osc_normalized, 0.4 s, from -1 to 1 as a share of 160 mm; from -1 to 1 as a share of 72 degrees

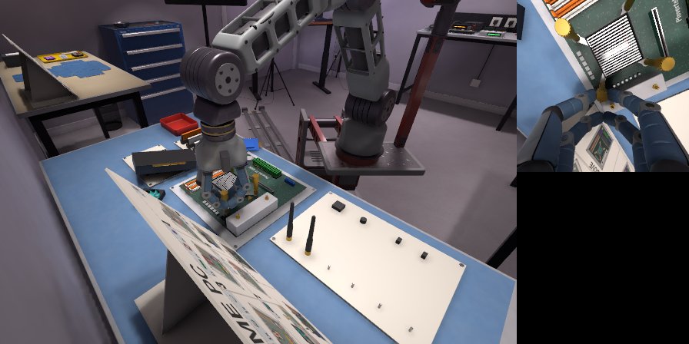R 756 -441 79, 1 0 -100, -31 95 0, 12, tips 18 -15 146, 18 13 146, -18 6 143, -18 -6 143. Base. Camera 1159 -365 439, -81 -1 -59, -1 100 -1

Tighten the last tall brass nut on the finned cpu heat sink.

[-0.020, -0.094, -0.001, 0.002, 0.002, -0.681, 1.00, 0.000, 0.009, -0.003, 0.000, 0.000, 0.000, 0.000, 0.000, 0.000, 0.000, 0.000, 0.000, 0.000, 0.000, 0.000]
